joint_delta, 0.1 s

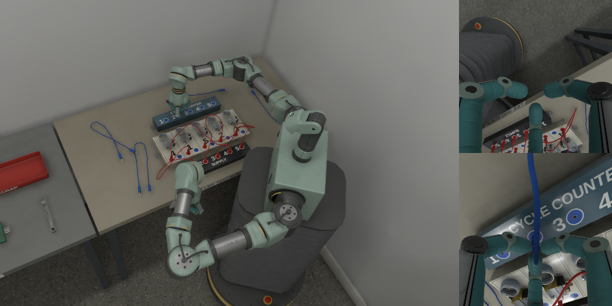R joints 84 50 -87 80 -127 106 16, 558 -367 71, 0 0 -100, -94 34 0, 11, tips 0 -15 132, 12 9 131, -10 5 130. L joints 91 42 -76 128 -125 126 78, 383 167 186, 0 0 -100, 81 58 0, 24, tips 0 20 133, 17 -10 132, -17 -10 133. Torso joints 378. Base. Camera 251 846 1540, 1 -58 -81, -98 -18 11

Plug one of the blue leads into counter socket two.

R507501499502501506497493t500503499i496496498m502500500 L500500500500500500500501t500500500i500500501m500500500 B500500500
